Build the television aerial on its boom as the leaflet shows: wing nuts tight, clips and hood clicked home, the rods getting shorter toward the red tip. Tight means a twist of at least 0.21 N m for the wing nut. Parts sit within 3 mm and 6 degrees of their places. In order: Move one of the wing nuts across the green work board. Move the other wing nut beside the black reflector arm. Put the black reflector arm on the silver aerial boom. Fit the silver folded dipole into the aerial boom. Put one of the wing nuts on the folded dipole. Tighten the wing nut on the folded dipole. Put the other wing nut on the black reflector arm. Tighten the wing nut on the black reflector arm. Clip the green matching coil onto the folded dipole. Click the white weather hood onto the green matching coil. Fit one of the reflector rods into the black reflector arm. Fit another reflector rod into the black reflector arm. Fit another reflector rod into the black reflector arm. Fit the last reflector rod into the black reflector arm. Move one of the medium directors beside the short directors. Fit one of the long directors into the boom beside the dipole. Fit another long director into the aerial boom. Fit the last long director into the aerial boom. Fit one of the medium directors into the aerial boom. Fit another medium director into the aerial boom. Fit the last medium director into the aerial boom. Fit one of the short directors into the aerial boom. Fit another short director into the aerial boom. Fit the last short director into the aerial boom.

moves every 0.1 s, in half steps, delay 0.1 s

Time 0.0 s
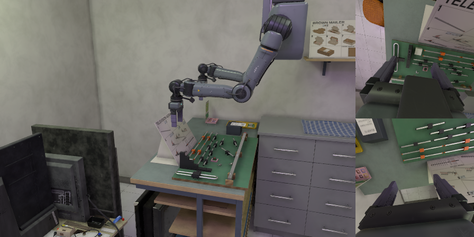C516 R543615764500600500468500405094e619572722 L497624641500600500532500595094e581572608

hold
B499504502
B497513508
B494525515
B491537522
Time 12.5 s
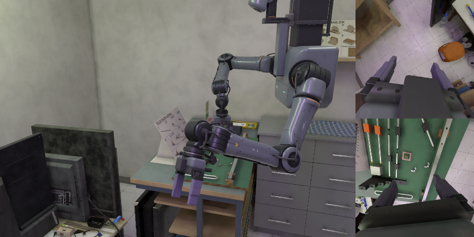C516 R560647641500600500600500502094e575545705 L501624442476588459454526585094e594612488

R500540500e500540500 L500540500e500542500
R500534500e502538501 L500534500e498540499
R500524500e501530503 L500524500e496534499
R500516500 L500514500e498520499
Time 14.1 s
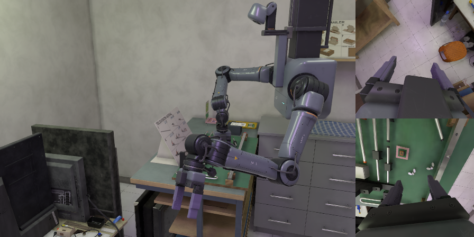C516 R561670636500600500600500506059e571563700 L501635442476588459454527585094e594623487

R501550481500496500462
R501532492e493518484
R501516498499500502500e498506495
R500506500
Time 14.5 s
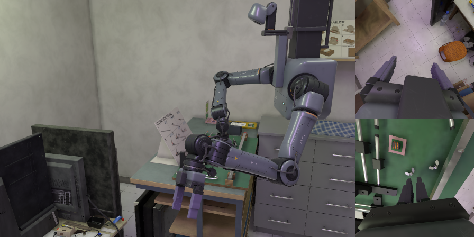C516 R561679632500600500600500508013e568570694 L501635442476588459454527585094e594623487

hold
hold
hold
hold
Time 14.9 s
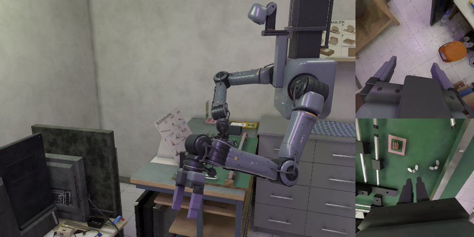C516 R561680632500600500600500508013e568571694 L501635442476588459454527585094e594623487

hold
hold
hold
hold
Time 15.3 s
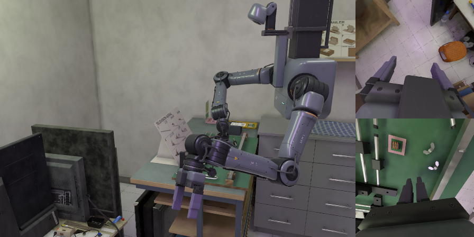C516 R561680632500600500600500508013e568571694 L501635442476588459454527585094e594623487

hold
R493500506500480500500
R486500509500456500500
R479500515500438500500
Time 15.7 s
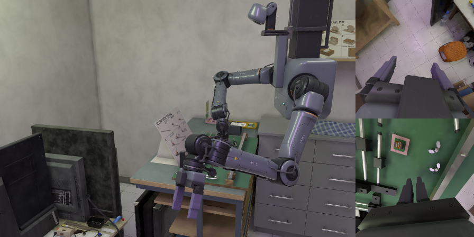C516 R560680633500600500598500519013e568570694 L501635442476588459454527585094e594624487

R476500518500426500500e496472500
R475504520500424500500
R478512517500430500500
R487530510500456500500e501516498
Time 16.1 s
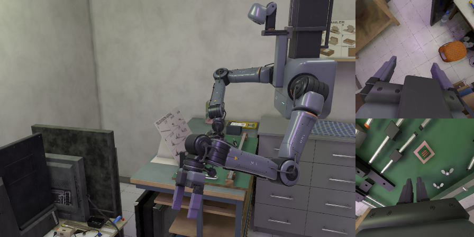C516 R555680637500600500574500567013e568566694 L501635442476588459454526585094e594623487

R497542503e506542500
R502536501e506538500
R500522500500500500487
hold
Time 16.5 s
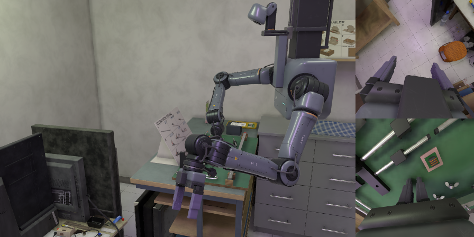C516 R554688638500600500565500576013e568572694 L502635442476588459454527585094e594624487

R500502500
hold
hold
hold
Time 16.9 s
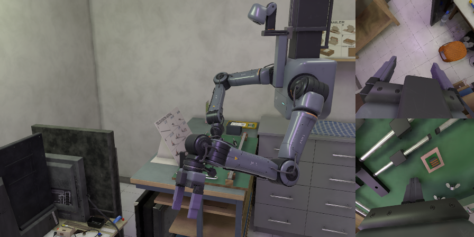C516 R554689638500600500565500576000e568572694 L501635442476588459454527585094e594624487

R500498500
R500482500502496501500
R500468500504486501500
R502474501507462503500
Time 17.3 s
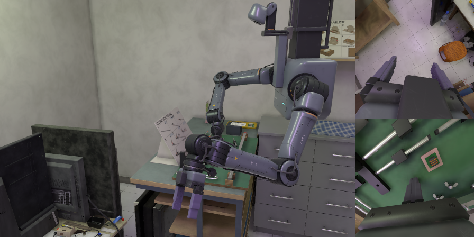C516 R554686638500600501563500578000e568571694 L501635442476588459454527585094e594624487

R503490499511440504500
R505500498514428508500e489502483
R503500497513422511500
R504500495512422513500e501512503
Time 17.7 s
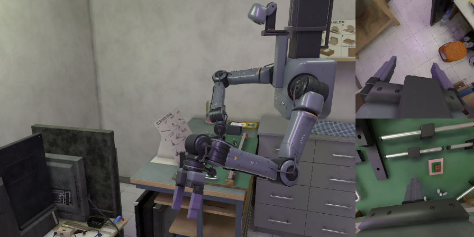C516 R555684637491599508513493599000e566569690 L501634442476588459454527585094e594623487

R500498494509422516500
R502500494506420517500e521516530
R501498492504420517500e533522547
R504500491502422518500e540516557
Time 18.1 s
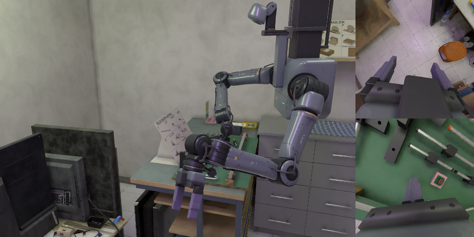C516 R555683636475597503455486588000e570572696 L501635442476588459454526585094e594623487

R502500490498424523500
R504500489492430525500
R505498487488436525500
R505498483483442528500
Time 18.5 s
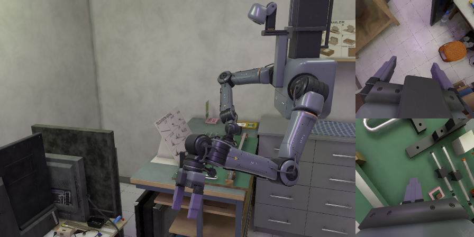C516 R556683633462591482419477554000e580572708 L501635442476588459454526585094e594623487

R505496483476446529500e568518557
R507496481469452531500e587536562
R507496481462456530500e594550552
R509496482456460526500e580546536
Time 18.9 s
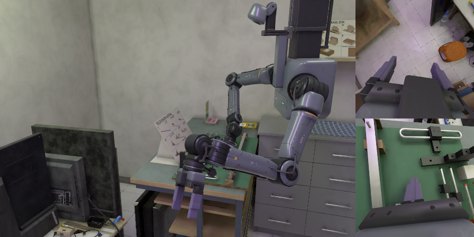C516 R558683629456574449410466528000e597579720 L501635442476588459454526585094e594623487

R511494483451462520500e565544521
R514492486456466513500e536536506
R514494491461472506500
R508502490473480502500
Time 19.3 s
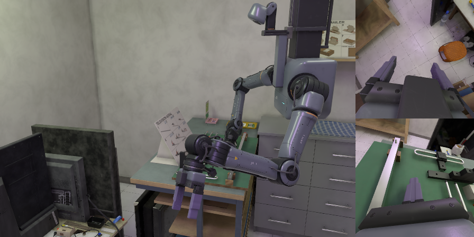C516 R560682626465551421408464517000e605585722 L501635442476588459454526585094e594623487

R505514493485490500500
R503514497494496500500
hold
hold
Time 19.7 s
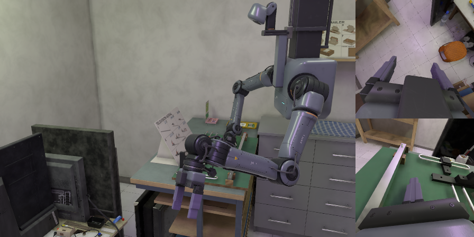C516 R562684625471542414408465514000e604589720 L501635442476588459454527585094e594623487

hold
hold
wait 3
R497480501504502501500
R497462503511508500510
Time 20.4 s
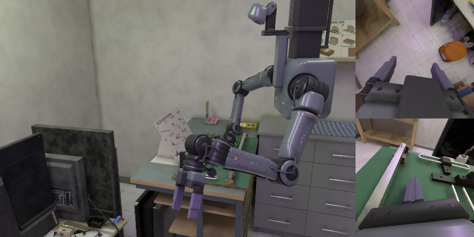C516 R561684625471543414408465514000e604589720 L501635442476588459454527585094e594623487

R493472506530524495507
R490490509549540489510
R493496512557548480500
R496496516555550470509
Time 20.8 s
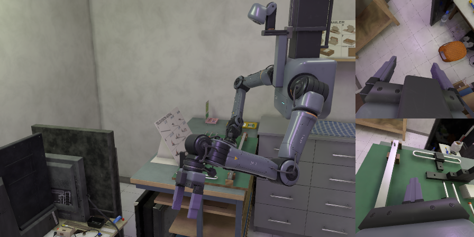C516 R560678627458566438410465525004e606582724 L501635442476588459454526585094e594623487

R496496516542548469500
R496496511527546474500e445506466
R500498511521546474500e441514458
R503500510517548474500e438522450
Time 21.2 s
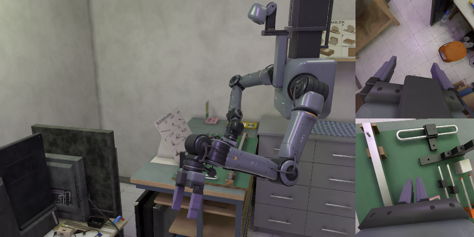C516 R559677629458586471415473545012e597581719 L501635442476588459454527585094e594623487

R497500507513552477500
R500502506508556480500
R500502506505562481500
R504502506503566482500e447508438
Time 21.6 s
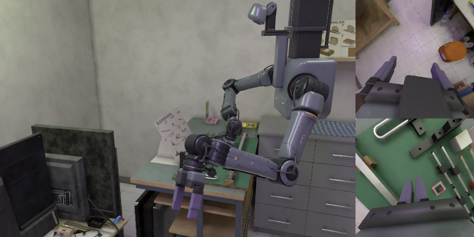C516 R560677631468595496438482576012e581587705 L501634442476588459454527585094e594623487

R503502503500566483500e445482444
R503504503498564482500e447462449
R503502503498564484500e453454460
R503502503494564487500e469460471
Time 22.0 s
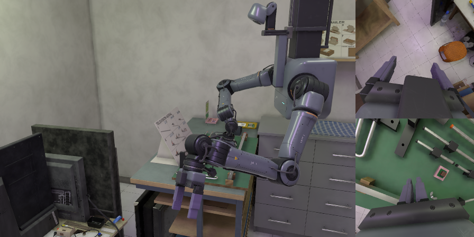C516 R560677632481598507479489597012e571580694 L501635442476588459454527585094e594623487

R504502501492564486500e481468484
R504500500492564488500
R503500499491564490500
R503500497488562491500e512504518
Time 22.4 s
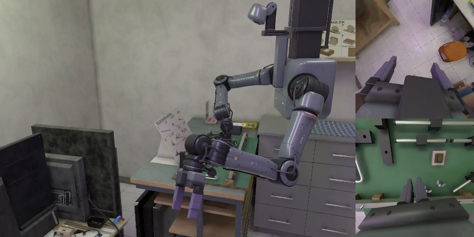C516 R561677632492599508522494597012e569576693 L501635442476588459454527585094e594624487

R501500498488558493500
R498504499491544496500
R501512498494528498500
R501512498496514499500
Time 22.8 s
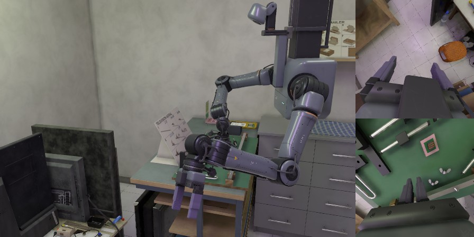C516 R561678632500600501560499580012e572578697 L501635442476588459454526585094e594623487

hold
R500502500
hold
hold
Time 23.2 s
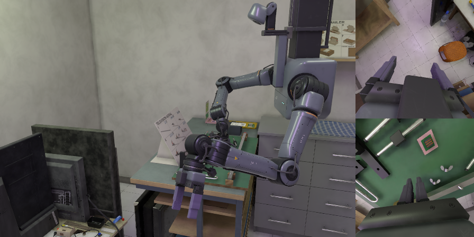C516 R561680632500600500565500576012e573579697 L501635442476588459454526585094e594623487

R502498501500502500500
R509494510500508500500
R520490521500518500500
R539488537500532500500
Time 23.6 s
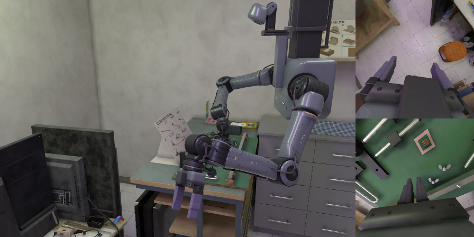C516 R562679633500600500568500573012e573579698 L501635442476588459454527585094e594623487

R553490551502542501500
R557490557502546501500
R555492552500544500500
R538502534500530500500
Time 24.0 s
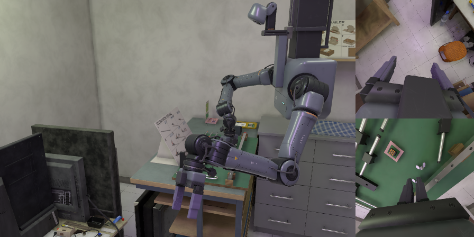C516 R575676645500600500590500545012e586578712 L501635442476588459454526585094e594623487

R519510518500516500500
R506508507
hold
R500502500
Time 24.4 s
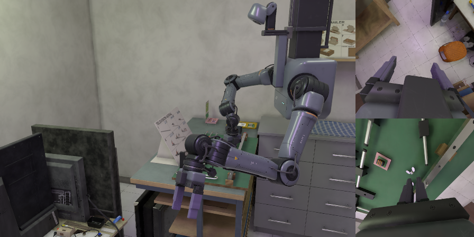C516 R578677648500600500593500538012e589579714 L501635442476588459454526585094e594623487

hold
hold
hold
R492504520
R485510539
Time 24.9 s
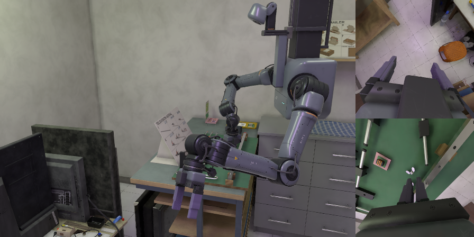C516 R578678648500600500592500538012e590579715 L501635442476588459454527585094e594623487

R485520539500502500500
R488528530e515500510
R492534514e504504501
R496534505
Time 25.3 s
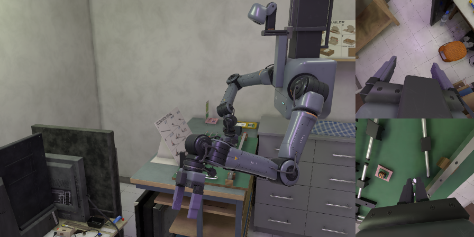C516 R575682656500600500593500537012e594578718 L501635442476588459454526585094e594624487

R500528500
R502522501500500500488
hold
R500502500
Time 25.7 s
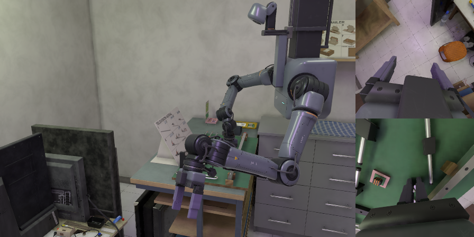C516 R574688656500600500593500537012e593581717 L501635442476588459454527585094e594623487

hold
hold
hold
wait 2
R497482497501494503500
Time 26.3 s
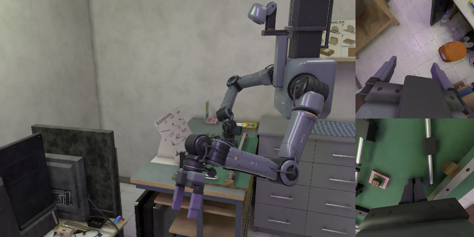C516 R574689656500600500593500537007e593581717 L501635442476588459454527585094e594623487

R491466490503484508500
R478474479508462518500
R468490466512440530500
R466498456511430537500e484510485
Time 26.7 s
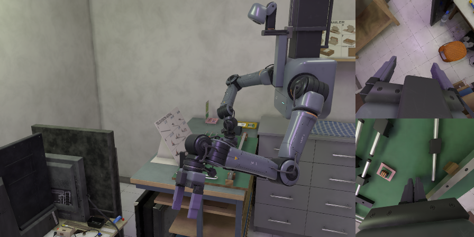C516 R571684653489599503582507557007e590580715 L501635442476588459454526585094e594623487

R466498456506430539500e507504505
R470498462501438537500e530498522
R476498467498446533500e541496531
R479498470494450532500e541496527
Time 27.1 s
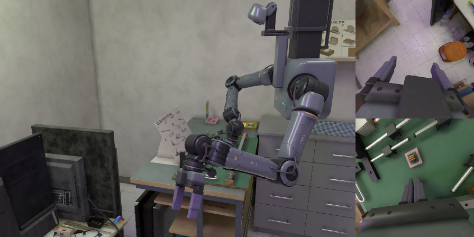C516 R565683644465594497546520587007e592581716 L501635442476588459454527585094e594624487

R481498471492452531500
R479494472489452532500e536508518
R479496470487448534500e550522522
R482496469484444535500e558528521
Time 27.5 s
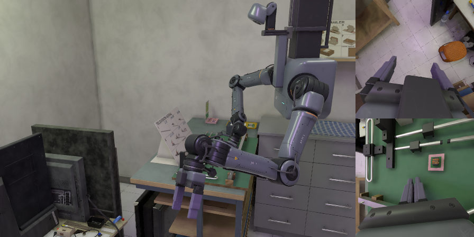C516 R561683638450583477505530595007e599581721 L501635442476588459454526585094e594623487

R484496470482444534500e554526517
R486494471479444532500e538520508
R488496470478442530500
R493496469478442528500
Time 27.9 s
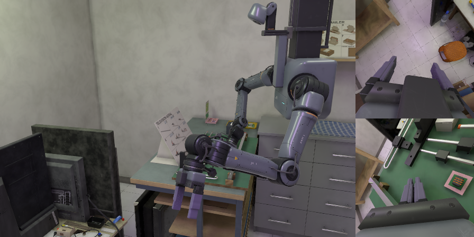C516 R557682631448565445458537583007e609586724 L501635442476588459454526585094e594623487

R493496474478448524500
R495496479482456519500
R500504485487468512500
R499514491493482506500
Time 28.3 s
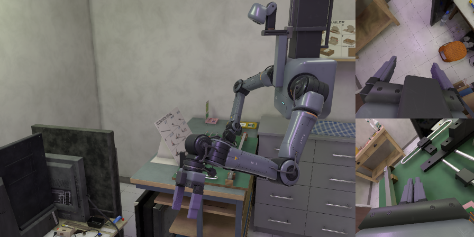C516 R556682625465546419424536554007e605588721 L501635442476588459454527585094e594623487

R501514496497492503500
R500506500
hold
hold
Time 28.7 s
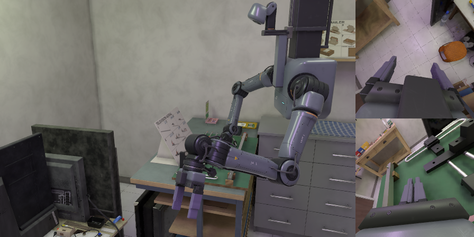C516 R556684624471542414418535545007e602591719 L501635442476588459454527585094e594623487

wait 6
R499502502
hold
hold
R499502502502500501510
R499502502502500501507
hold
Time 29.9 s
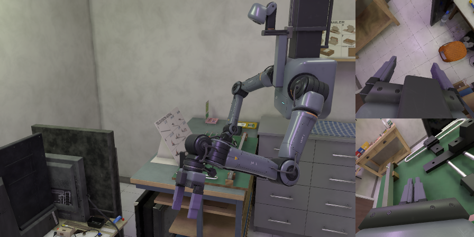C516 R556684624471542414418535545007e602591719 L501635442476588459454527585094e594623487

hold
R500492500501502498500
R503474499501506496500
R506466502507514494500
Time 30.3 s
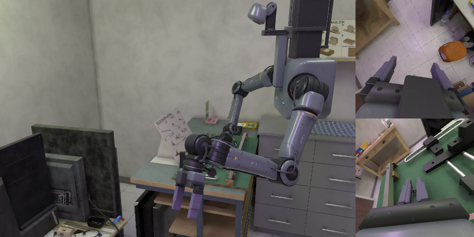C516 R556683624470543415419536547014e602590719 L501635442476588459454527585094e594623487

R510478508516528487500
R515490512521540478500
R519496512523546475500e518486514
R520498514524546473500e508488507
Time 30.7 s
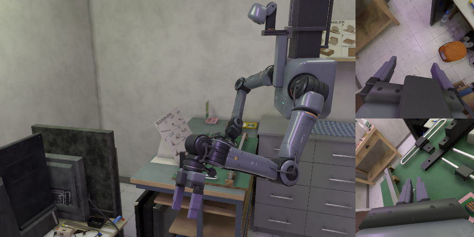C516 R558678626457557430438538569014e608585724 L501635442476588459454526585094e594623487

R521498517525548469500
R526500517526548467500
R529500514524546466500
R527498513522542466500
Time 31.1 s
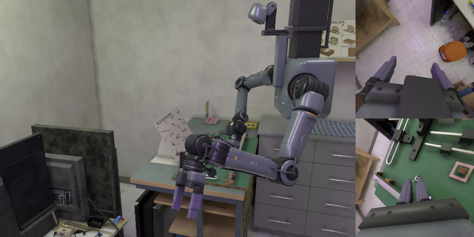C516 R564678629454579459476533591014e608584724 L501635442476588459454527585094e594623487

R525498514519538469500
R523498513516534470500
R526498510515532467500e419500449
R525496512515532467500e414498439
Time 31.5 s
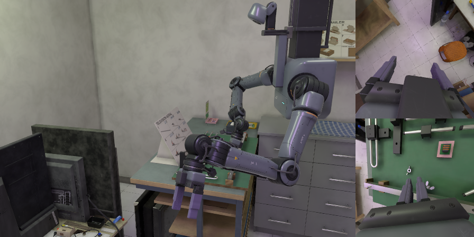C516 R571677632468593484513521597014e594583717 L501635442476588459454527585094e594623487

R525496512516532465500
R529496514515534461500
R530498512513532462500
R523504507509522471500e468492472
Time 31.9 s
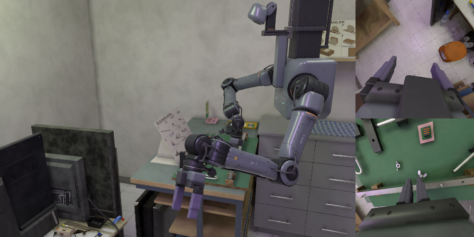C516 R576676635491600498540506592014e581583706 L501634442476588459454527585094e594623487

R516510504505514481500e478490480
R507508503e487490490
R502504501e491490494
hold
